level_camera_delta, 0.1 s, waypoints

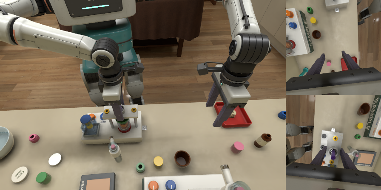R -105 491 348, 0 100 0, 3 0 -100, 57. L 228 466 309, 0 100 0, -2 0 100, 72. Base. Camera 663, -3 76 65, 100 4 0

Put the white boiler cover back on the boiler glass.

R500511500500501500494 L500500500 B500500500
